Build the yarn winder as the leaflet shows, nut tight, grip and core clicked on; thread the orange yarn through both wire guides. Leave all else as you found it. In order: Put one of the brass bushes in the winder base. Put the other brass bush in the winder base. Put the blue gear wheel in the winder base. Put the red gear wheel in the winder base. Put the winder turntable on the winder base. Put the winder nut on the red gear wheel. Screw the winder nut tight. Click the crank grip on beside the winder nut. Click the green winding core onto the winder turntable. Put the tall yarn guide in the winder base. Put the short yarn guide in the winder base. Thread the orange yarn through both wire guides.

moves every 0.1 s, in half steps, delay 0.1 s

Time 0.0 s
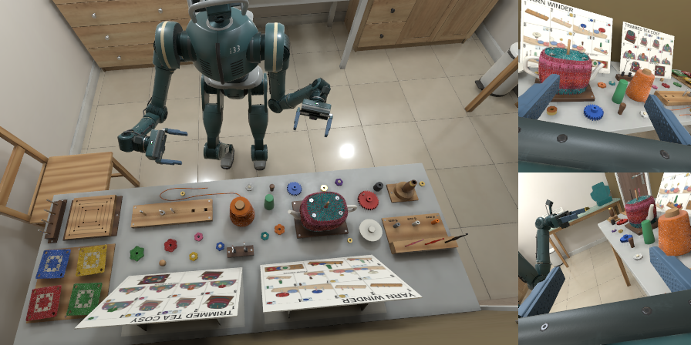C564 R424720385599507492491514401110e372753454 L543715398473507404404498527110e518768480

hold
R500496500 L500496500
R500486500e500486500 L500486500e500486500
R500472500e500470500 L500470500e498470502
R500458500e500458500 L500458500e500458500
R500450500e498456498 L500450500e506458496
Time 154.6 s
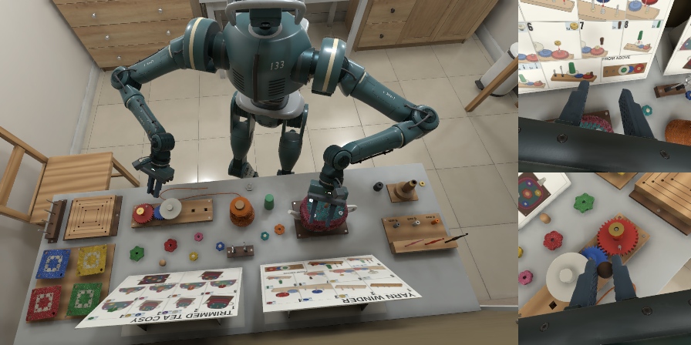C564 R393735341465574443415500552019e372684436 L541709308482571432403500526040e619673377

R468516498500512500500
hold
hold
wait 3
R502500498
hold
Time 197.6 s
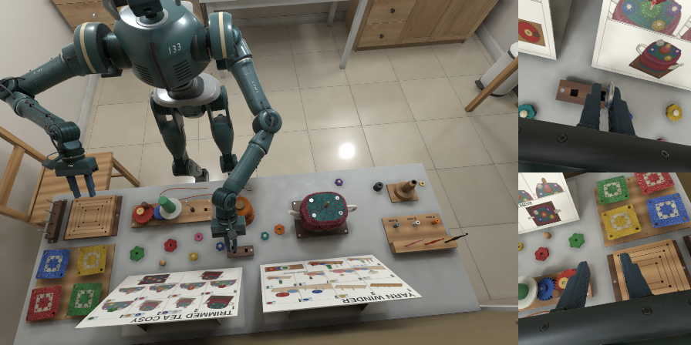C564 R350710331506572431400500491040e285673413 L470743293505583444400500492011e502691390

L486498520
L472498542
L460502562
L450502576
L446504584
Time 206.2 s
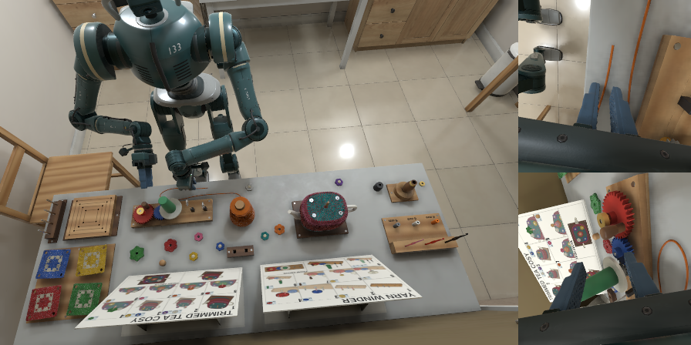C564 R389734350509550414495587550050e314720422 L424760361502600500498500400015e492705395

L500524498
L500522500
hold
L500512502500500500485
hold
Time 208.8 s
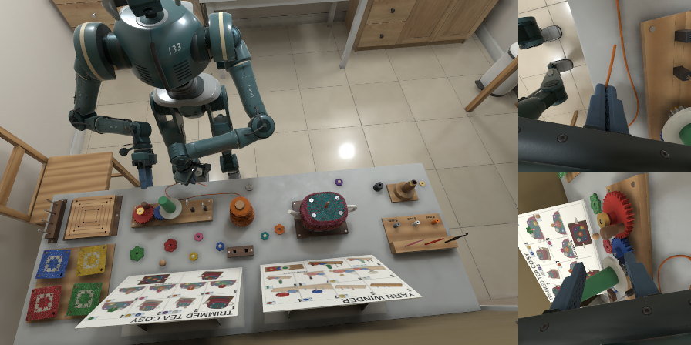C564 R389734350509550414495587550050e314720422 L428747363500600500458500409002e498697392

L512466504500536500500
L514466504502536500500
L514468504500536500500
L516472502500536500500
L518474500500536500500
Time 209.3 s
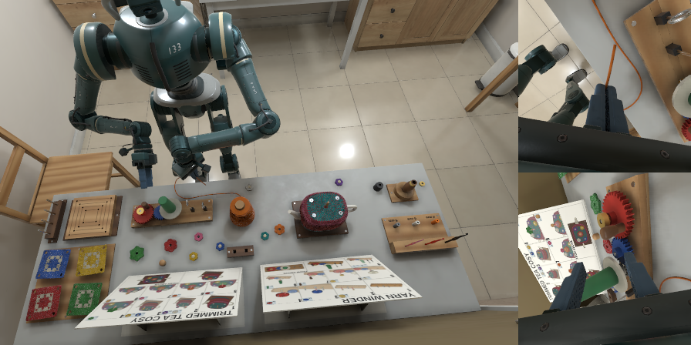C564 R389734350509550414495587550050e314720422 L432739364500600500430500429002e502691391

L518478498500536500500
L518480498500536500500
L516484498500536500500
L514488496500536498500
L514492496500536498500
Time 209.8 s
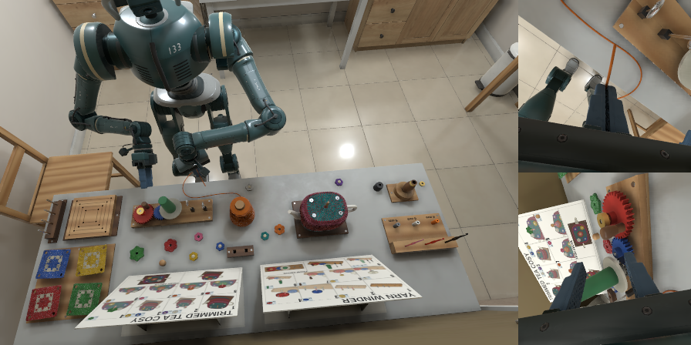C564 R389734350509550414495587550050e314720422 L437734364500600500410500457002e507687391

L512494496500536500500
L512494494500536500500
L512494494500536500500
L514496494500536500500
L514498494500536500500
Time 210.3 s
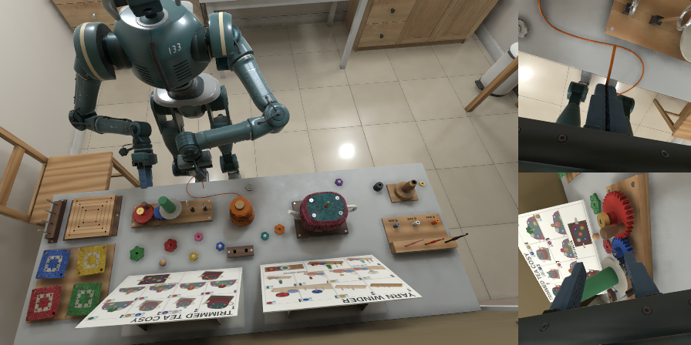C564 R389734350509550414495587550050e314720422 L440732362500600500400500490002e509684391

L512498494500536500500
L512498494500536500500
L514500494500534500500
L508500496500520500500
L502500498
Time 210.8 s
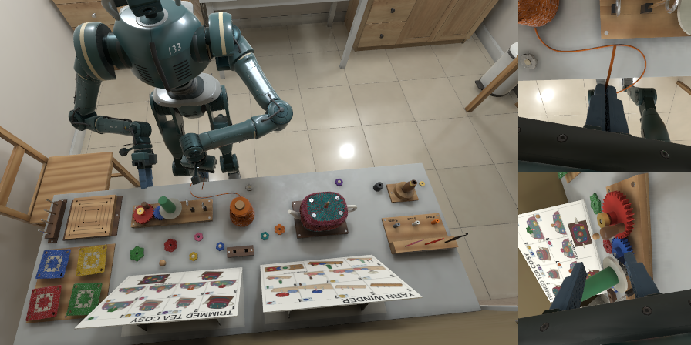C564 R389734350509550414495587550050e314720422 L443732361500600501402500520002e512682392

hold
hold
hold
hold
L506500496498516500500
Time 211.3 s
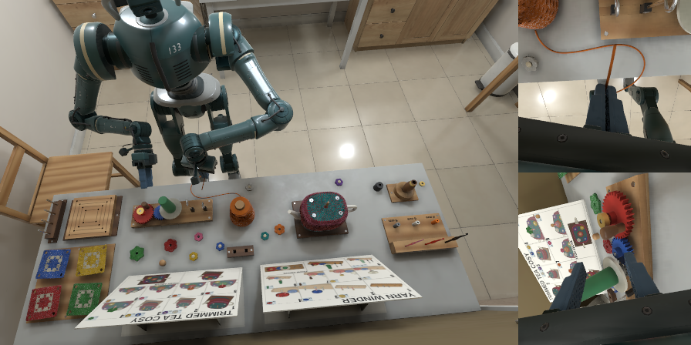C564 R389734350509550414495587550050e314720422 L443732361500600500402500520002e512682392

L514502492498532500500
L516502490498536500500
L514502490500536500500
L512502490500536500500
L512504490500536500500
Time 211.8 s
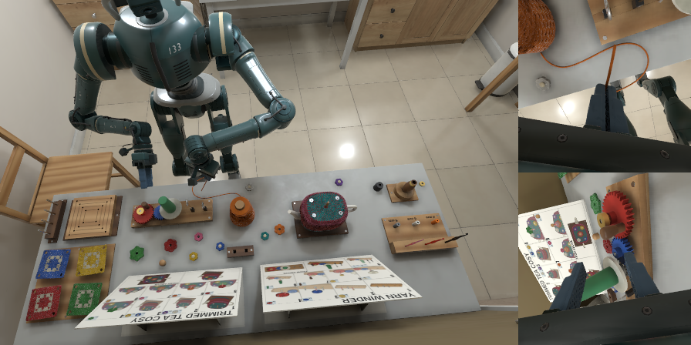C564 R389734350509550414495587550050e314720422 L447732358500600500414500550002e514680393

L512504490500536500500
L512504488500536500500
L512508486498536502500
L514510482496536506500
L518514476496534508500
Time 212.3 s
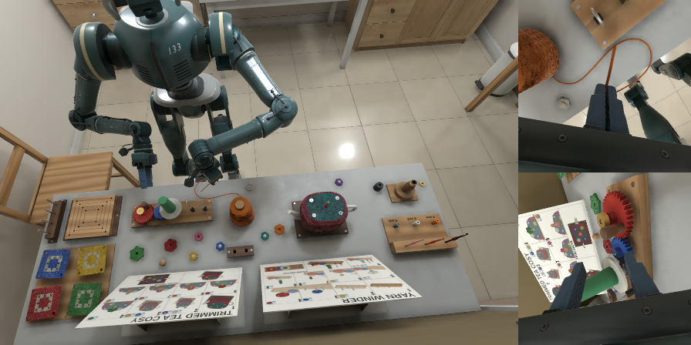C564 R389734350509550414495587550050e314720422 L450734354497600499436499577002e516679394

R504500498 L518518470494534510500
R520498496494500500500 L516522466494534512500
R542498496488500500500 L516522466494534512500
R566496494484500498500 L514524466494534512500
R582496492482500498500 L510526466494534512500
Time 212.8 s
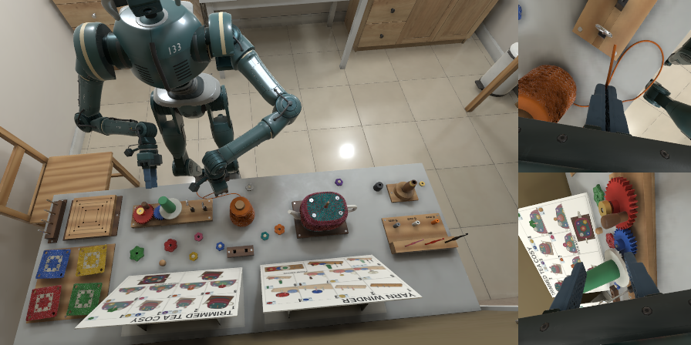C564 R398733349509543410495590543050e322725421 L455740346486599497463498593002e519681397

R592502490476500498500 L508528466494534512500
R592506490474500498500 L508526468494532512500
R590516490474500498500 L506522474494528510500
R588526492476500498500e574512490 L506516480496524508500
R584534494480498498500 L504508488
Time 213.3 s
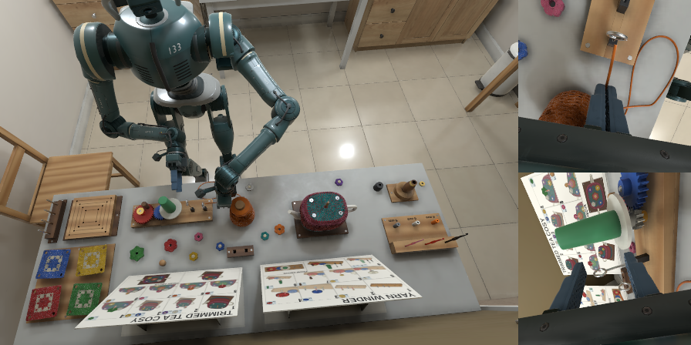C564 R422737347509522403497598522050e345731419 L456746338475597498491500600002e517684397

R578534492482498498500 L502502496498504502500
R564532494484500498500
R548524496488500498500 L500500500
R526514498
R508504500498498500500
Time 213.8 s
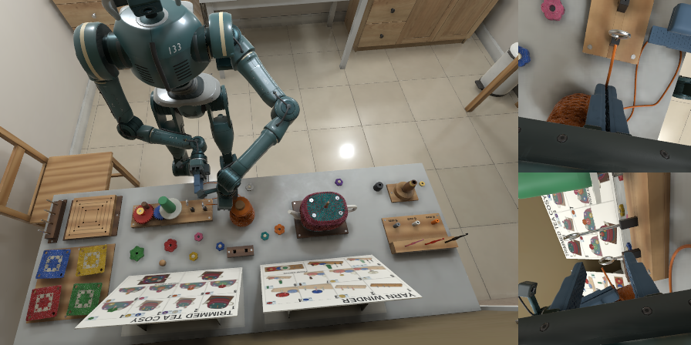C564 R438744345510509401499600509050e360732418 L457747337474596498493501600002e517684397

hold
hold
L492508502
L482514504
L476510502
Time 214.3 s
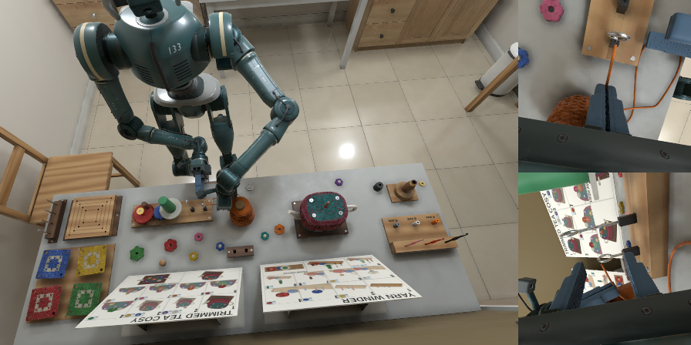C564 R438744346510508401499600508050e359732417 L455748338474596498493501600002e517685397

L472502500
L474498498
L474496498
L474494498
L472494496
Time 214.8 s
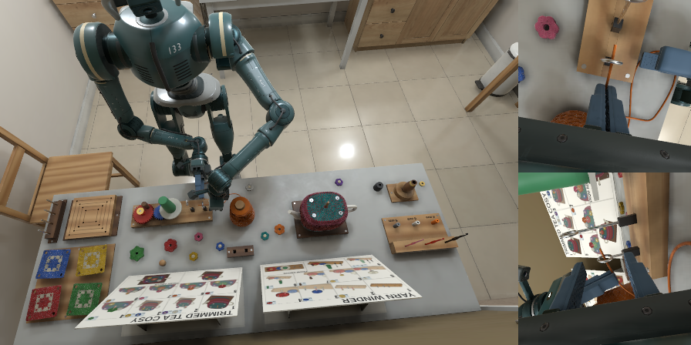C564 R438744345510509401499600508050e359732417 L448748337474597498493501600002e512685394

L472494496
L476494498
L484496500
hold
hold
